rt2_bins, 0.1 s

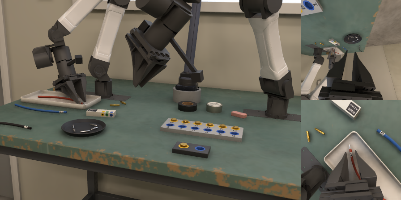R 195 -316 20, 21 37 -90, 87 -49 -1, 24. L 399 -33 145, -6 -65 -76, 94 -29 18, 20. Camera 1101 224 309, -92 -30 -27, -32 95 2

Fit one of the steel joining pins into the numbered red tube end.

0 128 128 128 128 128 128 173 128 128 128 128 128 128 187
